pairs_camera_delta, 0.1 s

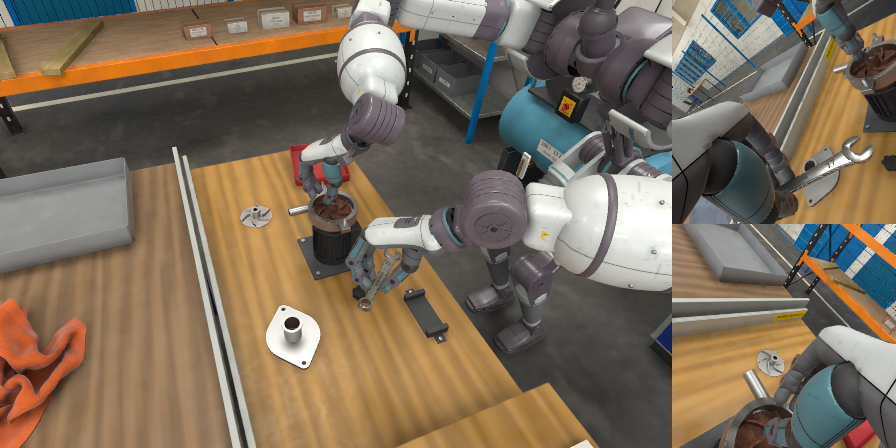R -34 -72 998, -2 72 69, -81 -41 41, 20, tips 26 38 153, 30 78 154, 6 78 154. L 75 98 756, -20 78 59, 90 38 -20, 10, tips 21 -43 153, 29 -73 154, 6 -74 154. Base. Camera 1528, 2 -73 -68

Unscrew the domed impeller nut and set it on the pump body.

R: position x=+14 y=+9 z=-7 rotation rx=+0.0 ry=-0.1 rz=-0.1 grip=+4 thumb thumb_x=-4 thumb_y=-3 thumb_z=+0 | L: position x=+0 y=+0 z=+0 grip=-10 thumb thumb_x=+2 thumb_y=-17 thumb_z=-6 index index_x=+0 index_y=+12 index_z=-4 middle middle_x=+0 middle_y=+5 middle_z=-2 | base forward=+0 left=+0 turn_left=+0.0
